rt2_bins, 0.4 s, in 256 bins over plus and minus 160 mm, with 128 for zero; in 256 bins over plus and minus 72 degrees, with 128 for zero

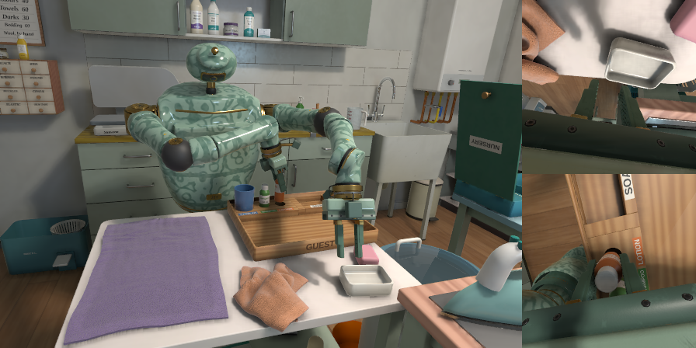R 346 195 95, -1 29 -96, 100 0 -1, 32. L 768 197 92, 43 -10 -90, 24 97 0, 31. Base. Camera 1315 -215 495, -89 31 -32, 32 95 4

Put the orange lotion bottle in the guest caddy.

0 131 132 125 128 128 128 202 128 128 128 128 128 128 183 128 128 128
